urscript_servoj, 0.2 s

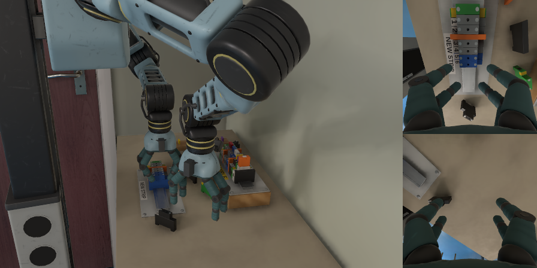R joints 69 63 -125 134 -139 62 -42, 234 -213 97, -1 0 -100, 62 -79 0, 92, tips 19 -54 131, 19 54 131, -19 53 131, -19 -54 131. L joints 34 18 -97 110 -148 89 88, 200 -6 66, 0 2 -100, 99 -15 0, 59, tips 19 37 131, 19 -38 131, -19 -24 129, -19 24 129. Torso joints 856. Base. Camera -5 -832 542, 34 86 -39, 94 -35 3
servoj([1.2123, 1.0982, -2.1877, 2.3356, -2.4191, 1.0898, -0.7248]) # right
rq_move(46) # right
set_thumb([0.019, -0.054, 0.131]) # right
set_index([0.019, 0.054, 0.131]) # right
set_middle([-0.019, 0.053, 0.131]) # right
set_ring([-0.019, -0.054, 0.131]) # right
servoj([0.5951, 0.3154, -1.6904, 1.9248, -2.5871, 1.5595, 1.5338]) # left
rq_move(120) # left
set_thumb([0.019, 0.037, 0.131]) # left
set_index([0.019, -0.038, 0.131]) # left
set_middle([-0.019, -0.024, 0.129]) # left
set_ring([-0.019, 0.024, 0.129]) # left
set_torso([0.856])
set_base([0.000, 0.000, 0.0000])

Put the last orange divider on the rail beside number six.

servoj([1.2123, 1.0966, -2.1872, 2.3350, -2.4184, 1.0905, -0.7241]) # right
rq_move(45) # right
set_thumb([0.019, -0.053, 0.131]) # right
set_index([0.019, 0.054, 0.132]) # right
set_ring([-0.019, -0.053, 0.131]) # right
servoj([0.6913, 0.4151, -1.6950, 2.0253, -2.5075, 1.5503, 1.3306]) # left
rq_move(44) # left
set_thumb([0.019, 0.054, 0.131]) # left
set_index([0.019, -0.054, 0.131]) # left
set_middle([-0.019, -0.052, 0.131]) # left
set_ring([-0.019, 0.053, 0.131]) # left
